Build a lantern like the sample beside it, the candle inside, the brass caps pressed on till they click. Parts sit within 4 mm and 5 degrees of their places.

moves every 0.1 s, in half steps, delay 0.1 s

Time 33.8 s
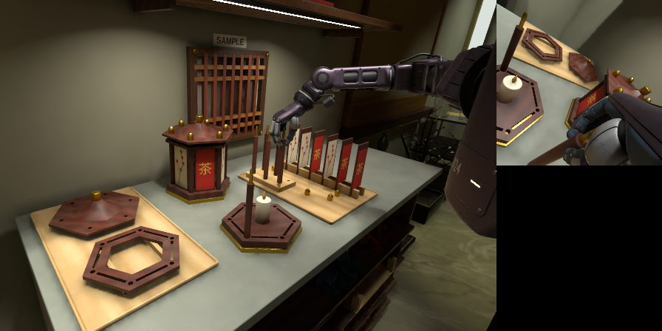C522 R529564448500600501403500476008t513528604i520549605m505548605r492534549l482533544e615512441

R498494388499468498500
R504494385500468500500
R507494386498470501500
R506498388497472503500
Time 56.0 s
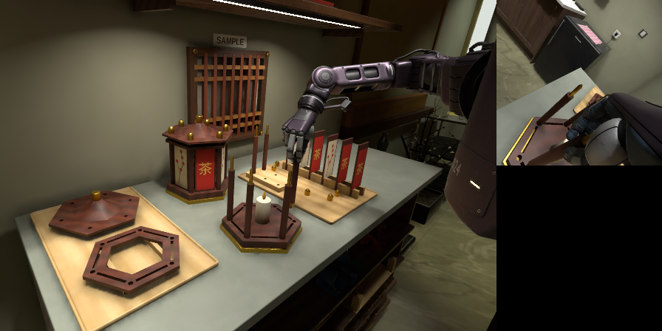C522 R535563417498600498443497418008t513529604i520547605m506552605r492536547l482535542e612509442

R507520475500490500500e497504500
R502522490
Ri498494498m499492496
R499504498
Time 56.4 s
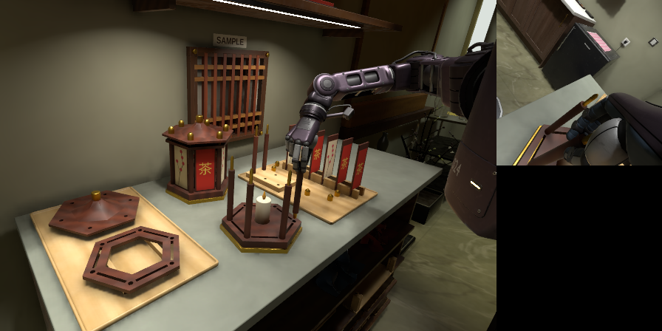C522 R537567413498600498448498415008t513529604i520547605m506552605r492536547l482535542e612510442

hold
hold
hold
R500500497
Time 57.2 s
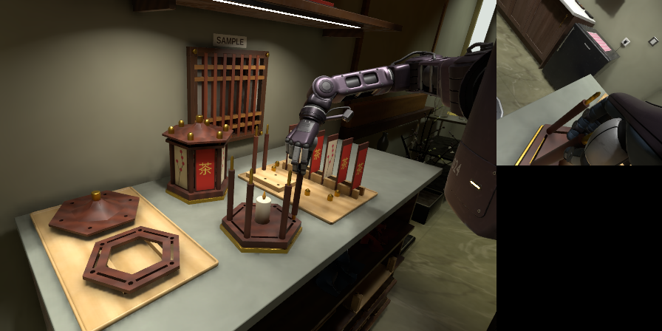C522 R537568413499600497448497415008t513529604i520548605m505551604r492536547l482535542e611510442

R500506497
R500508497
R499508498
R499508498
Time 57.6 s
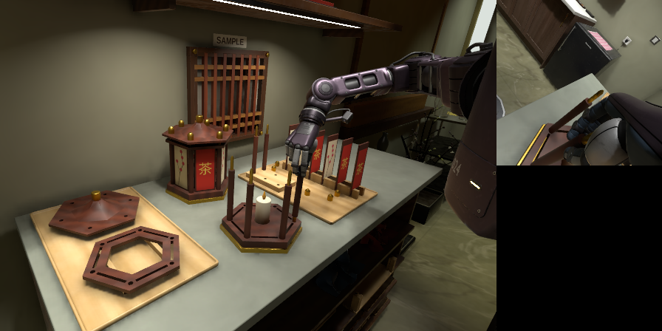C522 R538570413500600498448498415008t513529604i520548605m505551604r492536547l482535542e611511442

R500508497
R500508497
R500508497
R499510498
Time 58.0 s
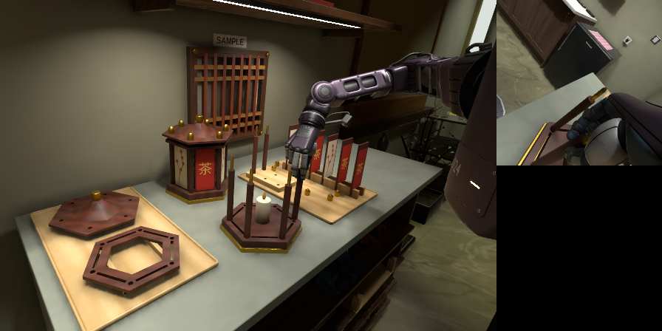C522 R538572413500600498448498415008t513529604i520548605m505551604r492536547l482535542e610511442

R499510498
R499508498
R500508497
Rt500514496m500493497
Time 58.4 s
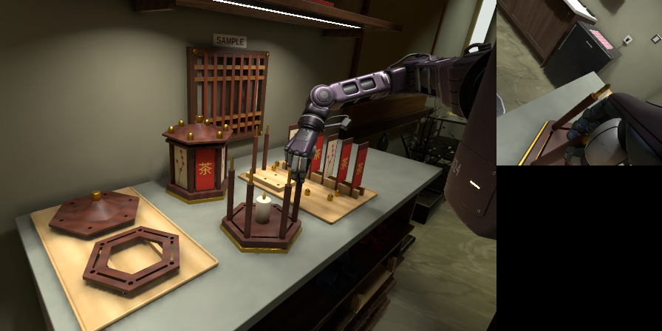C522 R537574413500600498448498415008t513529604i520548605m505551604r492536547l482535542e610511442

R500498497
hold
R499500498
hold
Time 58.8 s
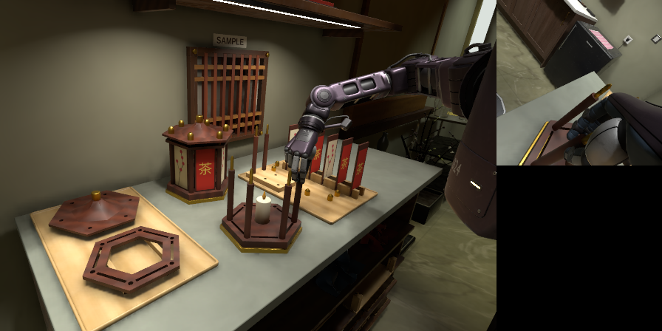C522 R538574413500600498448498415008t512529604i520548605m505551605r492536547l482535542e610511442

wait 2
Rt501512495i499494498m500493497
Rt500506498i500497499m500497499
Rt500499500i500501500m500501500
Rt500497500i500503500m500503500
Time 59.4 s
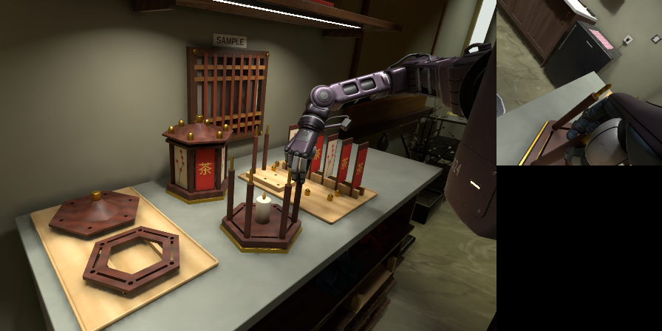C522 R537574413500600498448498415009t512529604i520548605m505552605r492536547l482535542e610511442

Rt500496500i500505500m500504500
Rt500492500i500509500m500507500r500499502l500500502
Rt500494500m500505500r500498505l500499502
Ri500504500m500501500r500498504l501498505
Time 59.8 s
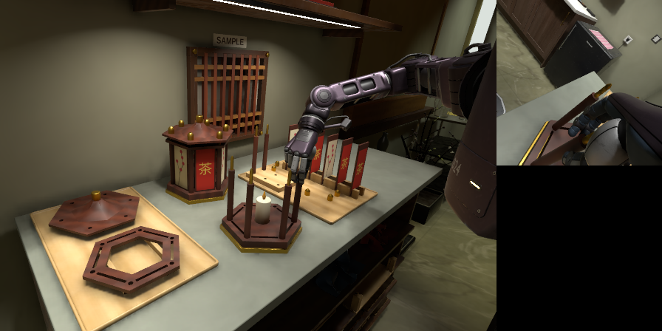C522 R537574413500600498448498415021t512523604i520555605m505558605r492535548l481535543e610511442

Rr500499506l500499503
R499488498l501498503
R499474498l501499502
R500452497l501499502
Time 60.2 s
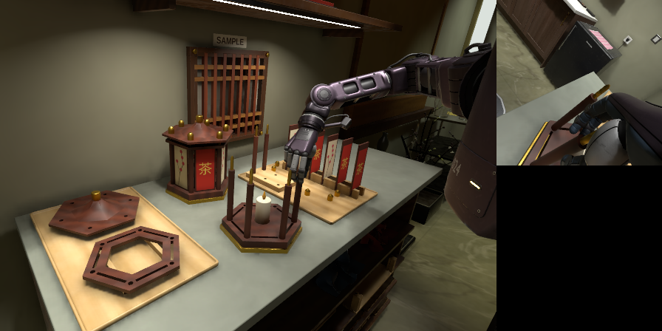C522 R537572413500600498448498415025t512521604i520557605m505558605r492534554l482533547e610511442

R500434497i500501500m501501500r500500501
R499432498l500500501
R496448501500502500500
R486462512500510500500
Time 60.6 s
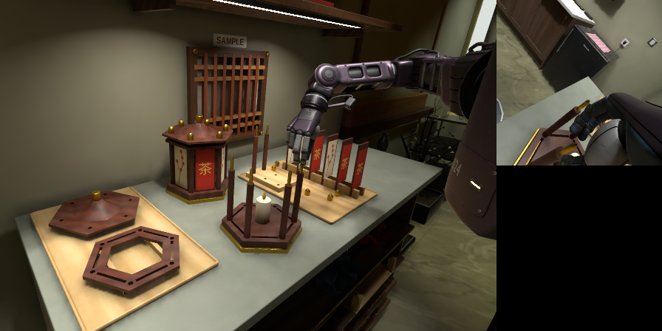C522 R537560413499600498448498415025t512521604i520558605m506558605r492534555l482532549e612509442

R475468527500516500500l500501501
R471476543500524500500
R473484558502532499500
R477492568502536499500
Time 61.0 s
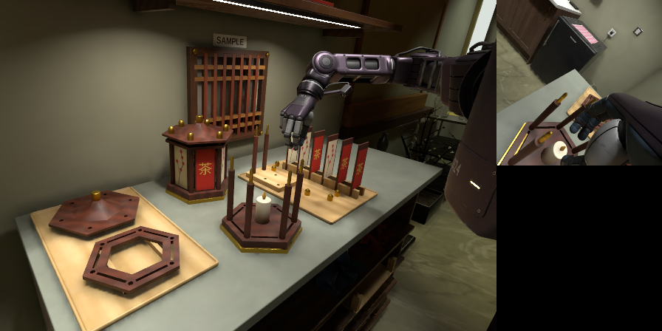C522 R533554421499600498436498423026t512521604i520558605m506558605r492534555l482533550e612509442

R482498571500538500500
R484500573501538502500
R485500574503538500500
R485500574502538499500
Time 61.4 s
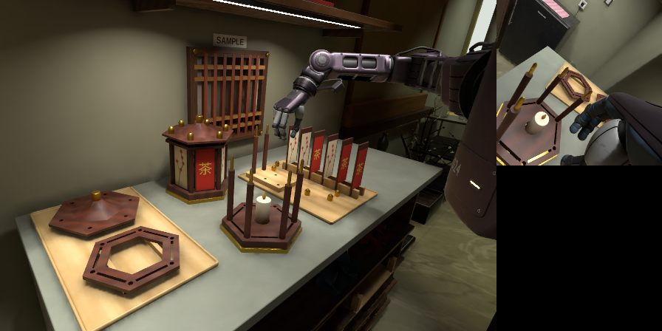C522 R529553437499600498417498444026t512521604i520558605m506558605r492534555l482533550e612509442

R486500573502538499500
R488500571503536500500
R489498573503536500500
R488498571501538502500
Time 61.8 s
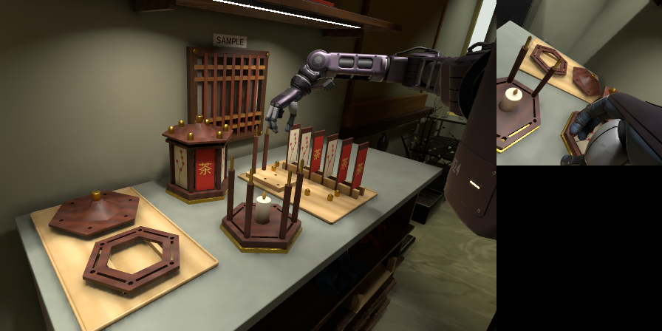C522 R526554453499600499405499468026t512521604i520558605m506558605r492534555l482533550e611509442

R488498571500538500500
R488498571502538499500
R488498571502538499500
R488498571503538500500
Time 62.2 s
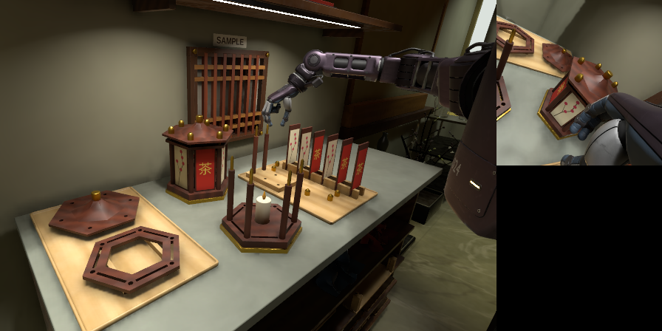C522 R524553469500600499400499496026t512521604i520558605m506558605r492534555l482533550e607510443

R488498569503538500500
R488500569502536499500
R489500570502536499500
R489504570503538500500
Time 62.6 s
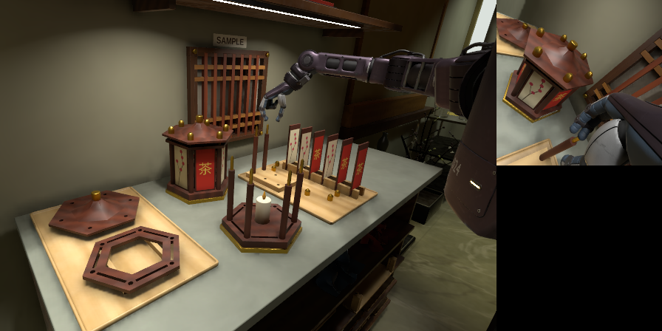C522 R522553485500600499403500523026t512521604i520558605m506558605r492534555l482533550e601511443

R491508569503538500500
R494512561502532499500e452502499
R497518548502526499500e456502498
R499522533503518500500e472504498
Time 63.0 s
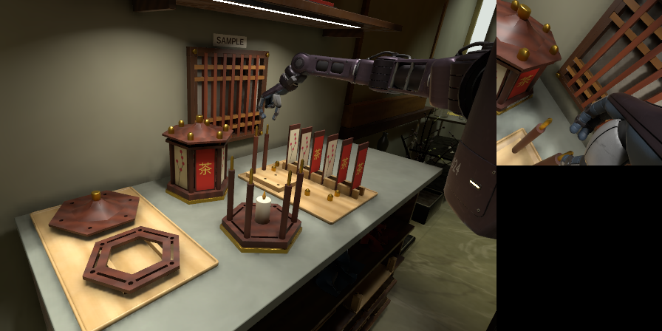C522 R521556499500600499412500547026t512521604i520558605m506558605r492534555l482533550e591512444

R502524514
R501514504
hold
hold
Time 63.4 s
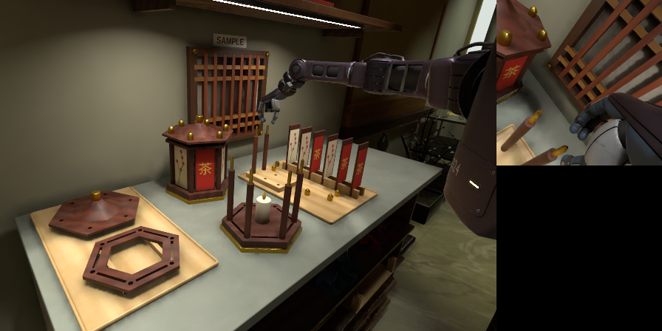C522 R521560503500600500415500552026t512521604i520558605m506558605r492534555l482533550e587513443

hold
R502498496500502500500
R502502496
R500510494500500500500
R500522494
